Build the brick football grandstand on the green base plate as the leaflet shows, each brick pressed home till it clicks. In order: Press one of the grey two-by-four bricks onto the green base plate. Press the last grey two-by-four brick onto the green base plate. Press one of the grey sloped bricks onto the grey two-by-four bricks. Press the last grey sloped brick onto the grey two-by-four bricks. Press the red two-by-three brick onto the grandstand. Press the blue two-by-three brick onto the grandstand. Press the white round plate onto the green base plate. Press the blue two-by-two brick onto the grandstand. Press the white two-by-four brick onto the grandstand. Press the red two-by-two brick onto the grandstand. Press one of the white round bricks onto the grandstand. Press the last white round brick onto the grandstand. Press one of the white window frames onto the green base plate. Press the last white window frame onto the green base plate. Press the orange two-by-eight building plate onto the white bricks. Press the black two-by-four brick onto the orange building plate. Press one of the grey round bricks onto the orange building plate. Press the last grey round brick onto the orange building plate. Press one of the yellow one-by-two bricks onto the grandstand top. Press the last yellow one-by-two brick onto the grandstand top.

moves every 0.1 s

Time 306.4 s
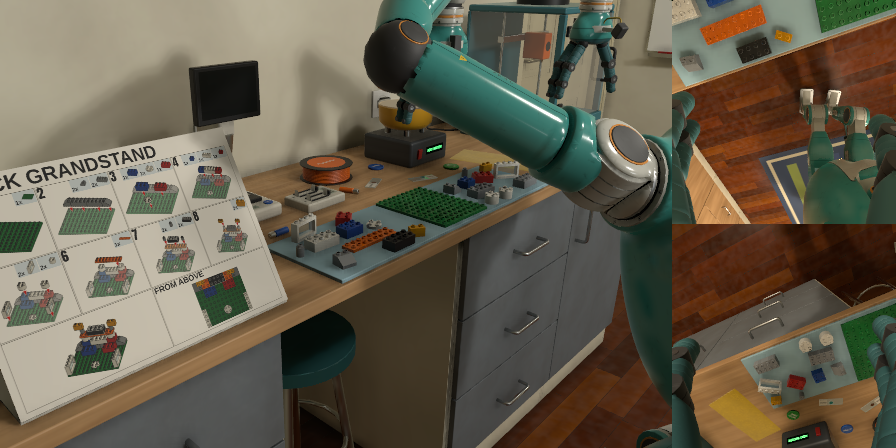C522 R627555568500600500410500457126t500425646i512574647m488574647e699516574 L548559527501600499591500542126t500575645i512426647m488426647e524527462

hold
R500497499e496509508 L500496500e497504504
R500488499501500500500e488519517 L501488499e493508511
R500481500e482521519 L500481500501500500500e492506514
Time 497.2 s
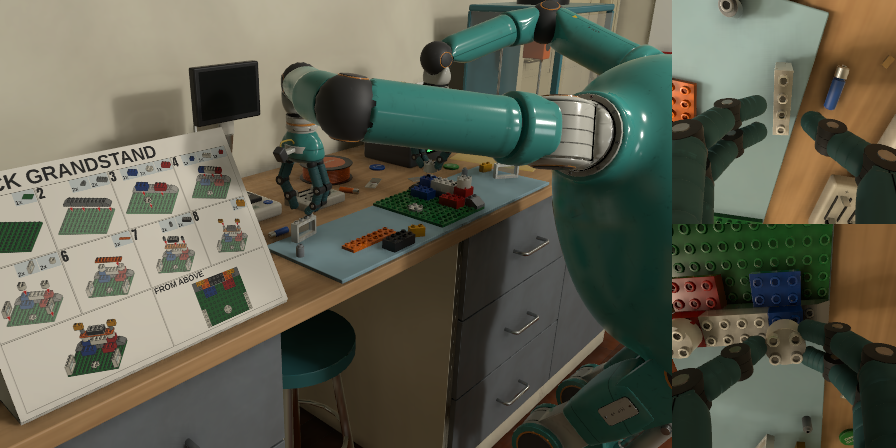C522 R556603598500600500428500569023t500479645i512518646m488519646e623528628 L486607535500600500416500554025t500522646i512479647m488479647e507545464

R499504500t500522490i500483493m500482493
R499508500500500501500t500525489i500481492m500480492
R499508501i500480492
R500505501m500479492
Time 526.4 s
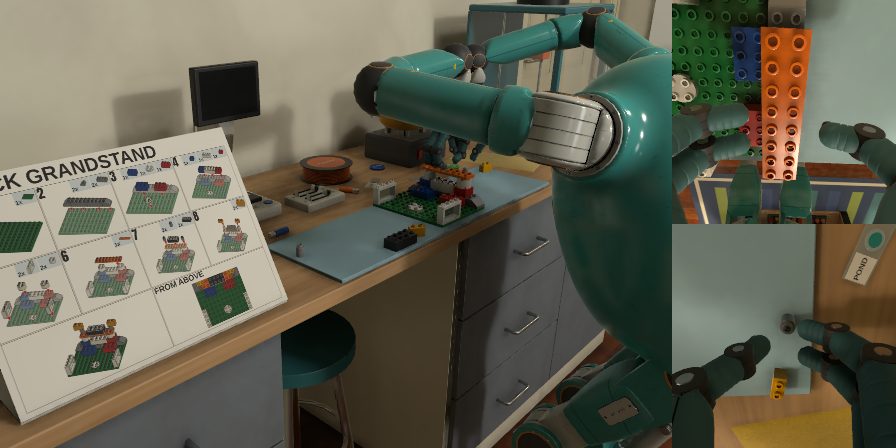C522 R585608637500600500427500568020t500481646i512518647m488518647e657532642 L565604591500600500570500572047t500533630i512469631m488469630e522549531

Lt500489500i500512500m500512500
Li500512500m500512500
Lt500488500i500512500m500512500
Lt500492500i500511500m500511500
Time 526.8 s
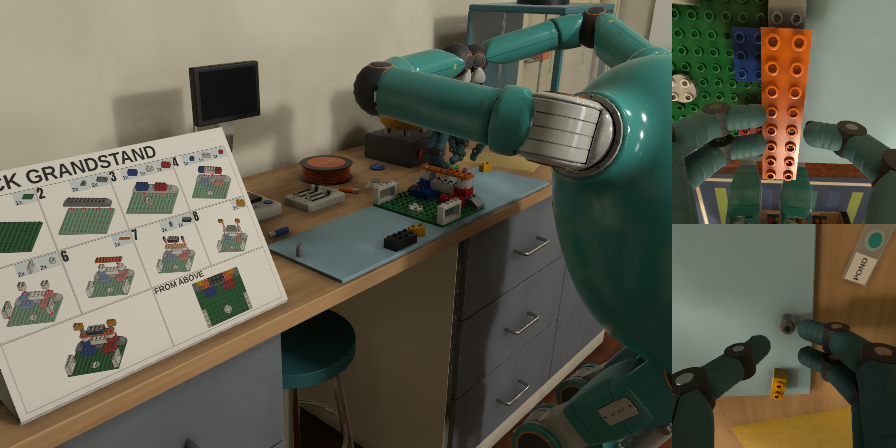C522 R585608637500600500427500568020t500481646i512518647m488518647e657532642 L565604591500600500569500572021t500520630i512482631m488482631e522549531

Lt500494500i500505500m500505500
Lt500494500i500505500m500505500
Lt500503499i500502499m500502499
Lt500499497i500507498m500507498
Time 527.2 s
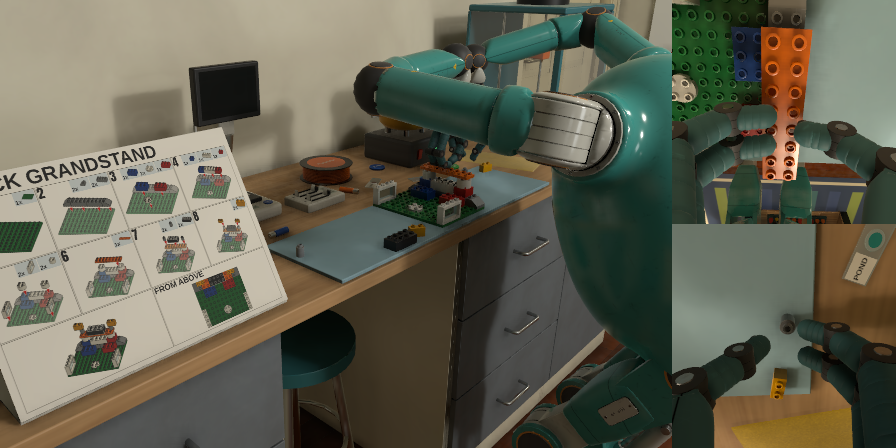C522 R585608637500600500427500568020t500481646i512518647m488518647e657532642 L565604591500600500569500572012t500517629i512487630m488488630e522549531

Lt500499500i500501500m500501500
Lt500495498i500503499m500503499
Lt500498501i500498501m500498501
Lt500498500i500501500m500501500
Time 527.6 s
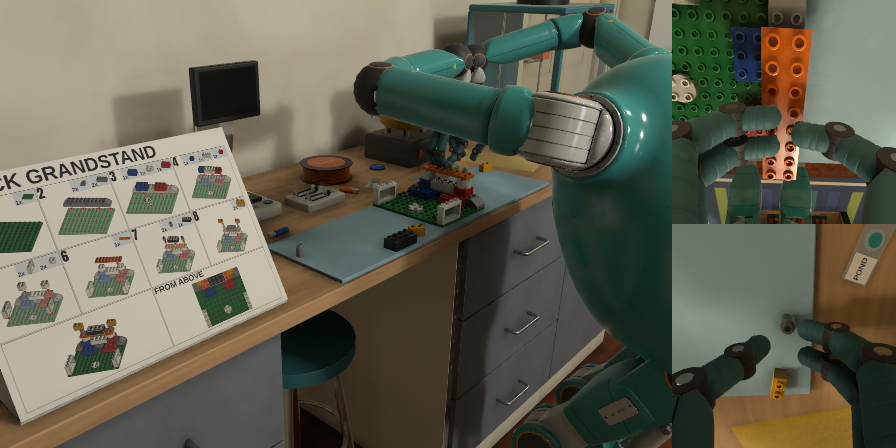C522 R585608637500600500427500568020t500481646i512518647m488518647e657532642 L565604591500600500569500572007t500514628i512490630m488490630e522549531

L500502500t500496498i500503498m500503498
L500505500t500499501i500499501m500499501
L500508500i500498501m500498501
L500509500
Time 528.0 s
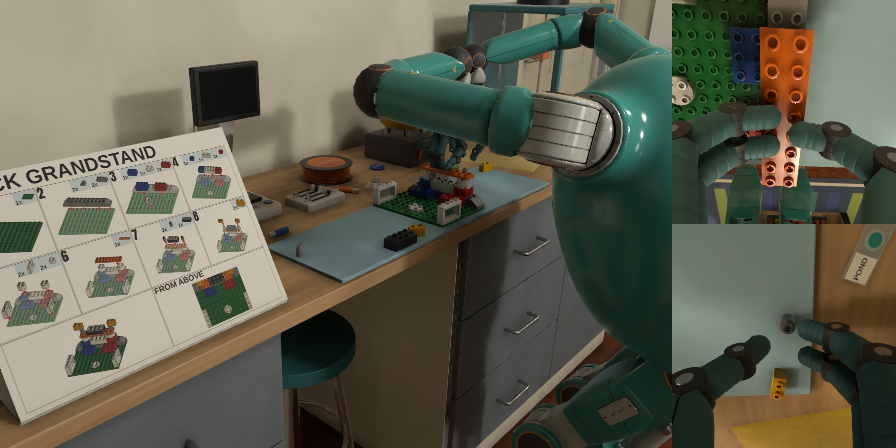C522 R585608637500600500427500568020t500481646i512518647m488518647e657532642 L565606591500600500569500572005t500512629i512490630m488490630e522550531

L500512500
L500518500
L500518500i500498502m500498502
Lt500502503m500498504
L500514499t500501502i500498502m500498503
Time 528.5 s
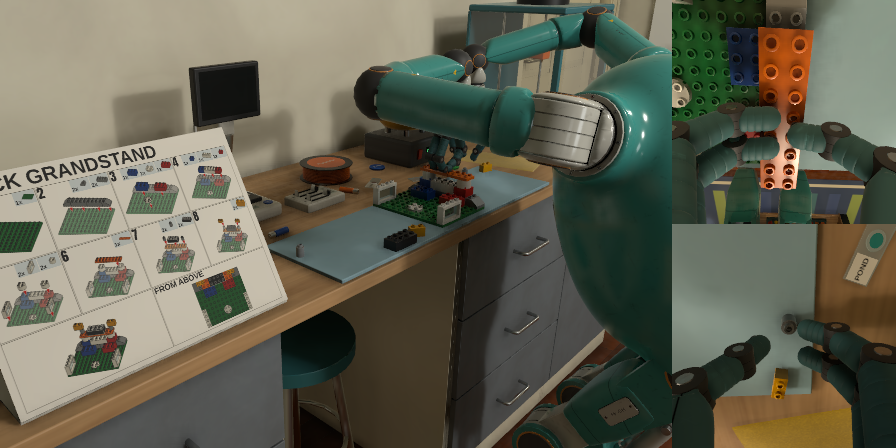C522 R585608636500600500427500568020t500481646i512518647m488518647e657532642 L565607591499600501569500572004t500511627i512490628m488490627e522551531

Lt500499501i500500502m500500502
L500513499t500498500i500501501
L500505500t500500501i500499502m500499502
L501496500t500505503i500496503m500496503
L501490501t500507503i500494503m500493503
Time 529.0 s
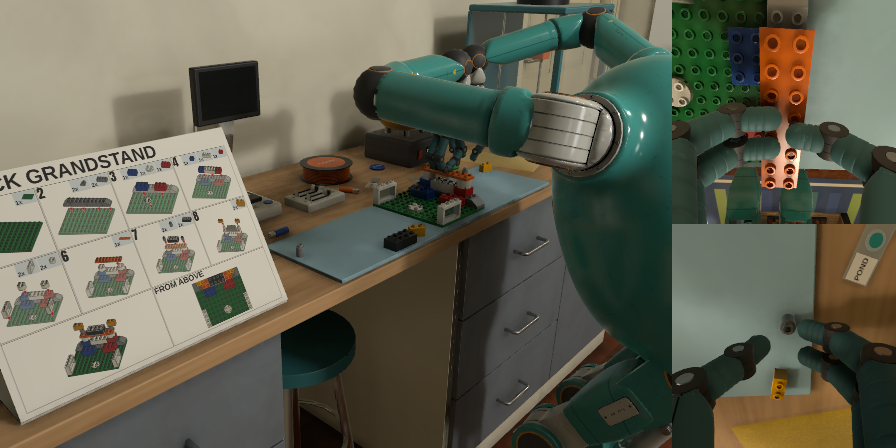C522 R585608637500600500427500568020t500481646i512518647m488518647e657532643 L565607591500600500569501572004t500511627i512489629m488489628e522551531

L501487500t500506502i500494502m500494502
L500491500
hold
Lt500501500
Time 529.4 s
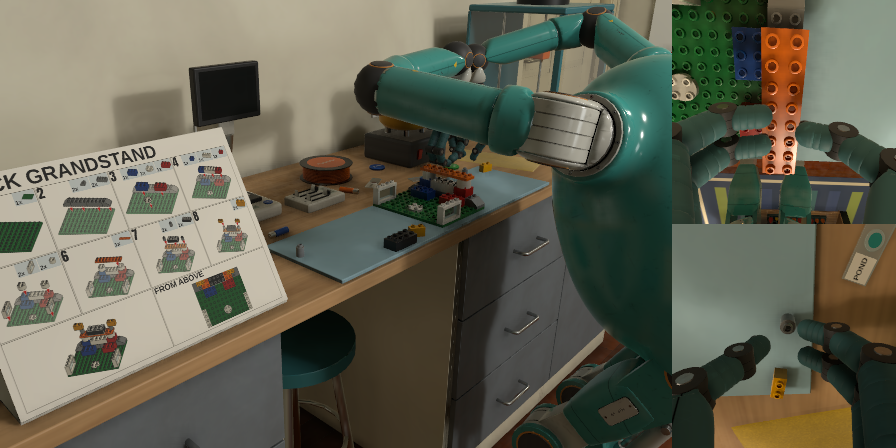C522 R585608637500600500427500568020t500481646i512518647m488518647e657532642 L565603591500600500569500572016t500517629i512484630m488484630e522549531

hold
L500499500
L500495500
L500492500
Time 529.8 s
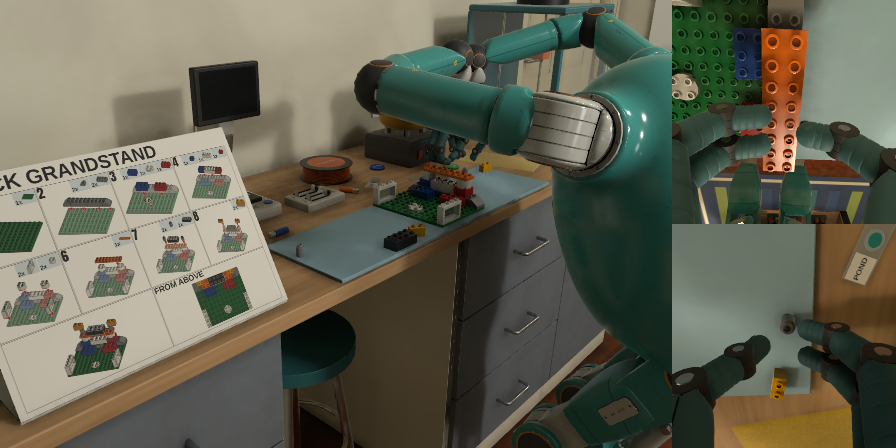C522 R585608637500600500427500568020t500481646i512518647m488518647e657532642 L565602591500600500569500572016t500517629i512484630m488484630e522549531

L500494500
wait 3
Lt500502503i500498503m500498503
Lt500513512i500486512m500486512
Lt500532518i500465518m500465518
